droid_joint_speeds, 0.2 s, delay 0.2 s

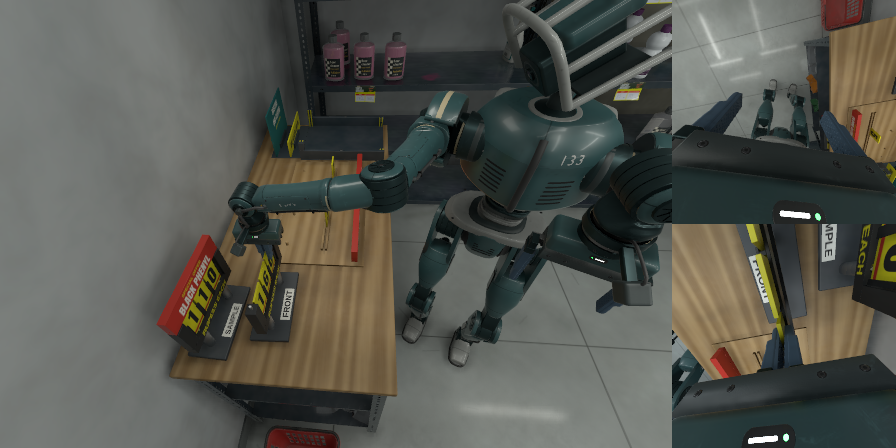R joints 100 -2 106 77 76 77 81, 466 -512 185, 0 0 -100, 45 -89 0, 4. L joints 128 26 -99 93 -55 97 -113, 409 79 419, 0 0 -100, 0 -100 0, 110. Torso joints 479. Base. Camera 772 -80 863, -54 -36 -76, -50 87 -5

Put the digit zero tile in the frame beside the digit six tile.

[0.00, -0.01, 0.00, 0.00, 0.00, -0.01, -0.04, 0.82, 0.00, 0.00, 0.00, 0.00, 0.00, 0.00, 0.00, 0.00, -0.001, 0.000, 0.000, 0.00]
